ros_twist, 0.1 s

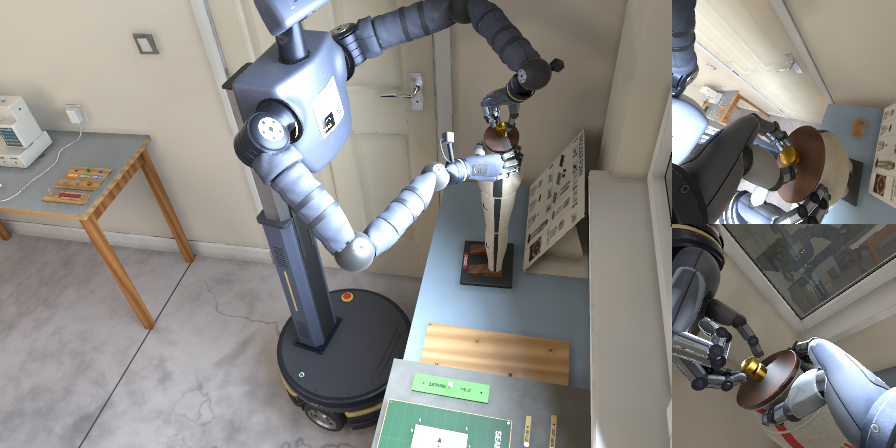R 509 191 480, 4 98 -20, 100 -4 0, 85, tips 15 -4 125, 21 95 126, 4 96 125, -12 100 121, -28 104 102. L 507 210 541, 0 -1 -100, 87 -49 0, 27, tips 17 -27 124, 24 -68 125, 7 -68 125, -10 -43 56, -22 -42 51. Base. Camera 831 -1106 1477, -42 61 -68, 88 44 -15

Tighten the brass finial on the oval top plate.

right_twist: {linear: {x: 0.000, y: 0.000, z: 0.000}, angular: {x: 0.00, y: 0.00, z: 0.00}}
right_gripper: {position: 0.070}
right_thumb: {thumb_x: 0.011, thumb_y: -0.001, thumb_z: -0.002}
right_index: {index_x: 0.000, index_y: 0.000, index_z: 0.000}
right_middle: {middle_x: 0.000, middle_y: 0.000, middle_z: 0.000}
right_ring: {ring_x: 0.000, ring_y: 0.000, ring_z: 0.000}
right_little: {little_x: 0.001, little_y: 0.009, little_z: -0.009}
left_twist: {linear: {x: 0.003, y: 0.000, z: 0.004}, angular: {x: 0.01, y: 0.01, z: 1.46}}
left_gripper: {position: 0.030}
left_thumb: {thumb_x: 0.000, thumb_y: 0.000, thumb_z: 0.000}
left_index: {index_x: 0.000, index_y: 0.000, index_z: 0.000}
left_middle: {middle_x: 0.000, middle_y: 0.000, middle_z: 0.000}
left_ring: {ring_x: 0.000, ring_y: 0.000, ring_z: 0.000}
left_little: {little_x: 0.000, little_y: 0.000, little_z: 0.000}
cmd_vel: {linear: {x: 0.000, y: 0.000}, angular: {z: 0.00}}
